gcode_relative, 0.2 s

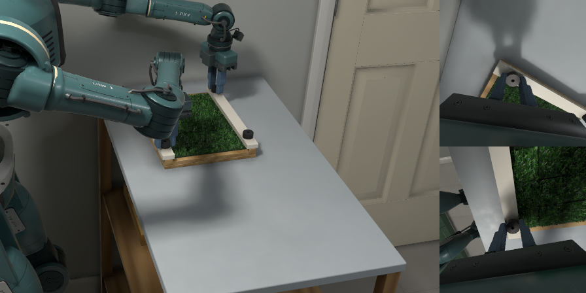R 399 116 57, -1 1 -100, 98 21 -1, 27. L 582 393 57, -1 -1 -100, 44 -90 0, 27. Base. Camera 154 -1395 1001, 21 82 -53, 98 -20 7

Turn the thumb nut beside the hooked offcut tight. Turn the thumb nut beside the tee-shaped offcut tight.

T1 G91 G1 X-0.6 Y-0.3 Z0.5 A-0.3 B0.0 C-23.5 S21.7
T2 G91 G1 X0.3 Y1.2 Z-1.1 A-0.3 B-0.3 C-23.5 S23.0
